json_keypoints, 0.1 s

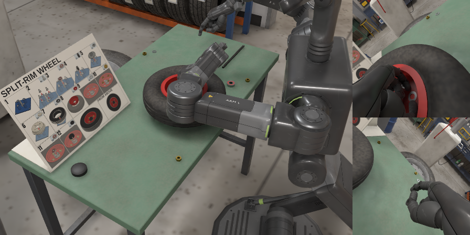R 367 -420 168, 0 1 -100, 100 0 0, 0, tips 33 78 94, 28 110 121, 5 40 64, -10 37 59, -22 37 55. L 416 -167 64, -1 -5 -100, -96 29 0, 11, tips 17 -29 106, 18 -65 107, 6 -43 74, -10 -40 66, -22 -39 60. Base. Camera 184 972 940, 18 -73 -66, -97 -24 0
{"right": {"points": [366.8, -420.7, 287.8, 357.3, -419.9, 167.8, 377.3, -420.0, 167.9], "thumb": [33.0, 77.7, 94.5], "index": [28.4, 109.7, 121.2], "middle": [5.4, 40.5, 64.1], "ring": [-9.9, 37.5, 58.6], "little": [-21.9, 37.0, 54.7]}, "left": {"points": [417.7, -161.0, 183.5, 401.5, -162.8, 63.6, 430.8, -171.7, 63.7], "thumb": [17.5, -28.6, 106.3], "index": [17.9, -64.9, 107.4], "middle": [6.4, -43.4, 74.1], "ring": [-10.0, -40.3, 66.4], "little": [-21.7, -39.0, 59.8]}, "base": [0.0, 0.0, 0.000]}

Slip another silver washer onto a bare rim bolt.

{"right": {"points": [366.9, -420.6, 287.6, 357.5, -419.8, 167.6, 377.5, -419.9, 167.7], "thumb": [32.7, 77.7, 95.0], "middle": [5.4, 40.5, 64.0], "ring": [-9.9, 37.5, 59.4], "little": [-21.3, 37.1, 55.1]}, "left": {"points": [417.9, -161.2, 180.6, 406.6, -164.5, 60.8, 425.7, -170.3, 60.8], "thumb": [18.5, -37.6, 103.3], "index": [18.9, -56.9, 104.4], "middle": [6.3, -43.4, 72.1], "ring": [-10.0, -40.3, 64.4], "little": [-20.7, -39.0, 57.8]}, "base": [0.1, -0.2, 0.000]}
